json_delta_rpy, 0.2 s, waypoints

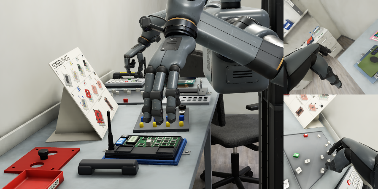R 398 -606 105, 1 2 -100, 94 33 2, 15, tips 17 24 124, 25 68 125, 6 44 75, -13 40 66. L 283 597 249, -1 2 -100, -39 -92 -1, 96, tips 17 13 122, 29 -106 123, 6 -107 125, -18 -107 121. Base. Camera 297 1381 460, 4 -97 -23, -100 -2 -6

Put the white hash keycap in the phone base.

{"right": {"position": {"x": -6.2, "y": -33.4, "z": -19.3}, "rotation": {"roll": -0.5, "pitch": -0.6, "yaw": -5.5}, "grip": 0.15, "thumb": {"thumb_x": 0.1, "thumb_y": 0.4, "thumb_z": 0.0}, "index": {"index_x": -0.3, "index_y": -0.4, "index_z": 0.0}, "middle": {"middle_x": 0.0, "middle_y": 0.1, "middle_z": -0.7}, "ring": {"ring_x": -0.2, "ring_y": -0.2, "ring_z": -0.4}}, "left": {"position": {"x": 0.3, "y": 0.2, "z": -0.3}, "thumb": {"thumb_x": -0.1, "thumb_y": 0.0, "thumb_z": 0.0}}}
